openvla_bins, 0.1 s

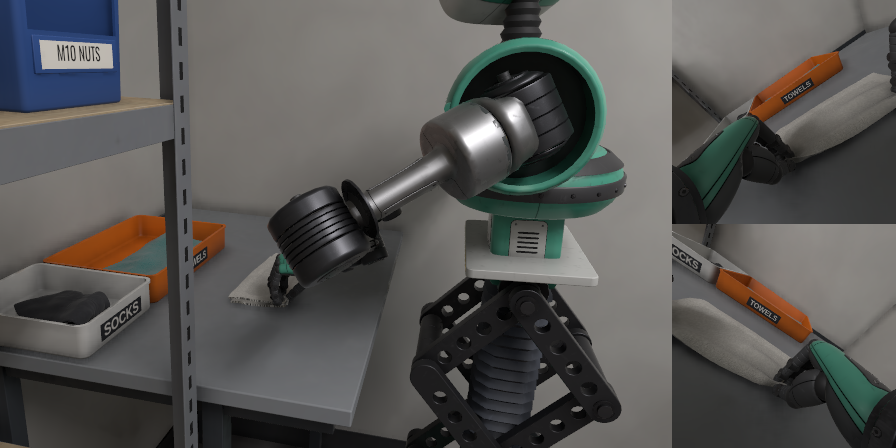R -64 82 1266, -43 88 22, -90 -44 4, 1, tips 16 36 125, 22 51 126, 3 53 126, -13 47 122, -28 49 109. L -102 138 1067, -37 81 46, 88 46 -9, 0, tips 16 -37 125, 22 -51 126, 5 -48 126, -12 -47 122, -28 -49 110. Base. Camera 470, 5 -96 -29

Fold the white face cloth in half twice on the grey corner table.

128 119 126 128 128 128 0 128 128 128 128 128 128 128 128 128 128 128 128 128 128 128 128 118 126 128 128 128 0 128 128 128 128 128 128 128 128 128 128 128 128 128 128 128 128 128 128
